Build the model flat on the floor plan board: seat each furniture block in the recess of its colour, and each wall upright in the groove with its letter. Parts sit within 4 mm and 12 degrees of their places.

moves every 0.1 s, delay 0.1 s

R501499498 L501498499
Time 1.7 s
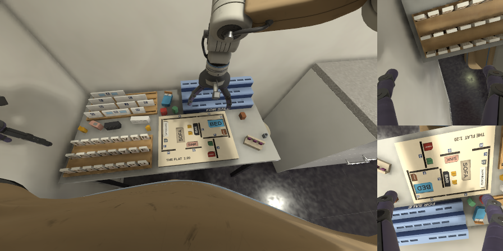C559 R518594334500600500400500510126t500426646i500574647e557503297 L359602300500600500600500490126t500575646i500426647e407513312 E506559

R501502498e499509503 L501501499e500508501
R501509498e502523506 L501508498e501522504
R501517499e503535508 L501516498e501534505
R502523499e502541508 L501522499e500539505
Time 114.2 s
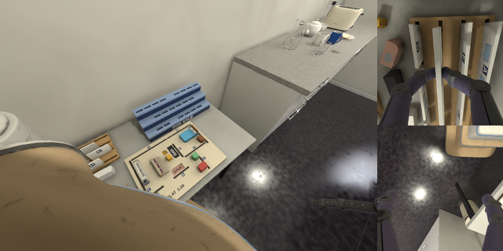C551 R597594258500600500412500548126t500426646i500574647e627507218 L326631286499600500436500577001t500508645i500490646e366533261 E529552

L543498517500490499500
L552498520500488499500
Re500501500 L556498521500487499500e501499494
L559499522500487499500e500500503
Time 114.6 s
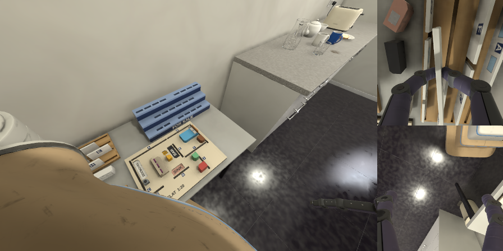C551 R597594258500600500412500548126t500426646i500574647e627507218 L345631294499600499425500566001t500508645i500490646e367534254 E529552

L561499523500486499500e498503509
L560499523500486499500e496501517
L560499523500486498500e495497528
L561500522500486498500e496502536
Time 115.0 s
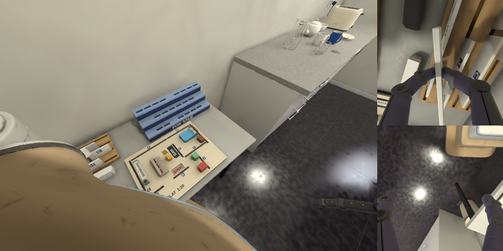C551 R597594258500600500412500548126t500426646i500574647e627507218 L370631304499600499413500550001t500508645i500490646e366534257 E529552

L560499522500486498500e498508541
L558498522500486498500e500510548
L560498523500486499500e505509559
L559498522500486499500
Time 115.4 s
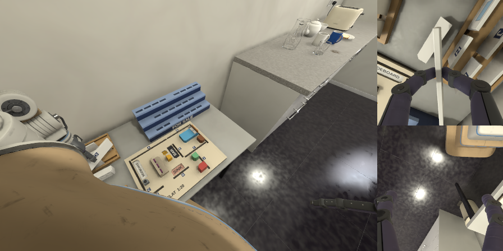C551 R596594258500600500412500548126t500426646i500574647e627507218 L395631314501600499405501531001t500508645i500490646e365536275 E529552

L560498522500485499500
L559499522500485499500
L559499522500486499500
L559498522500486498500
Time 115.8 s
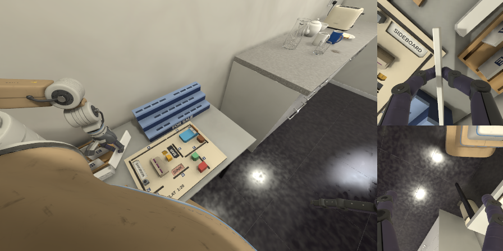C551 R596594258500600500412500548126t500426646i500574647e627507217 L424631325501600500400501509001t500508645i500490646e377538311 E529552

L560498522501486498500e549497556
L558498522501486499500
L559498523501486500500
L559498521500486499500
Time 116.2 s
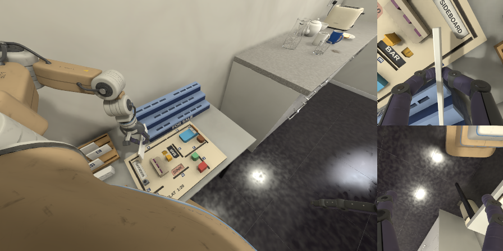C551 R596594258500600500412500548126t500426646i500574647e626507217 L446630334502600501400502490001t500508645i500490646e394537329 E529552

L558498521500486499500
L558498522501487499500
L559498523501487499500
L559498522501486499500
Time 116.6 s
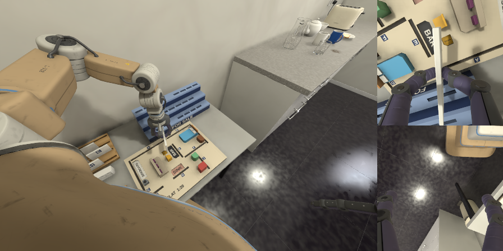C552 R596594257500600500412500548126t500426646i500574647e626507217 L474630345502600501405502468001t500508645i500490646e425538342 E529552

L558499522501486499500e559500504
L558499522501487499500
L557498522501487499500
L553498520501488499500
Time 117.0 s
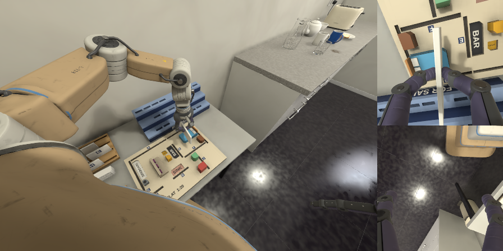C552 R596594257500600500412500548126t500426646i500574647e626507217 L497631354502600501413503452001t500508645i500490646e444539343 E529552

L543500517502490499500
L532503513502492499500
L519511509502495499500
L509519505
